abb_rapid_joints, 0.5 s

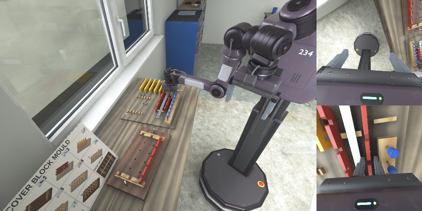R joints 0 2 82 88 8 -90 63, 115 -614 44, 0 0 -100, -46 89 0, 23. L joints 159 4 -126 110 -34 55 -158, 376 -24 479, 0 0 -100, 0 -100 0, 110. Torso joints 854. Base. Camera 845 84 854, -49 -57 -66, -72 69 -5
T_ROB_R: MoveAbsJ [0.2,1.9,81.9,87.8,8.2,-89.6,62.6], vmax, fine, tool0;
T_ROB_R: g_MoveTo 22.9;
T_ROB_L: MoveAbsJ [158.9,3.6,-126.1,110.2,-34.4,54.8,-157.7], vmax, fine, tool0;
T_ROB_L: g_MoveTo 110.0;
Set_torso [854.4];
Set_base [0.0,0.0,0.0];

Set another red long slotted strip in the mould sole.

T_ROB_R: MoveAbsJ [0.1,1.8,81.7,87.7,8.3,-89.4,62.7], vmax, fine, tool0;
T_ROB_R: g_MoveTo 2.8;
Set_base [0.0,-0.1,0.0];
